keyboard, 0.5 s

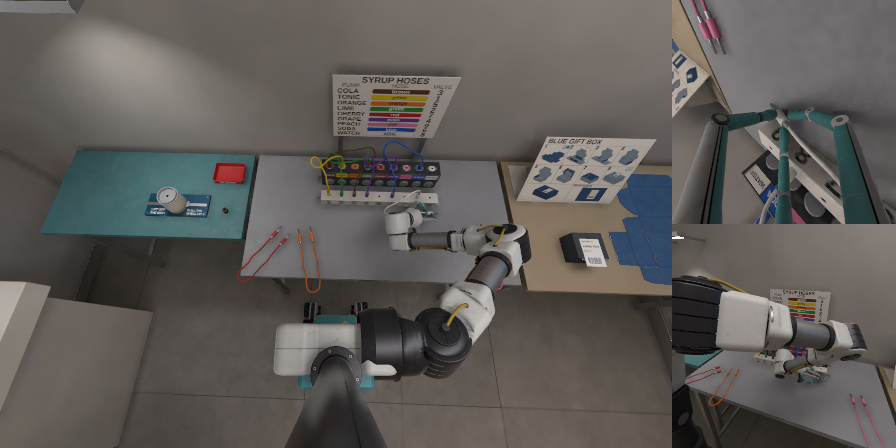R 400 1148 510, 63 66 41, -77 45 46, 21, tips 0 -18 199, 12 6 199, -16 9 199. Base. Head 0 68. Camera 1169, 0 93 37, 100 0 0

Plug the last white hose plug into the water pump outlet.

> f1 w1 x21 thumb 0 6 0 index -5 -3 -2 middle 4 -2 -2
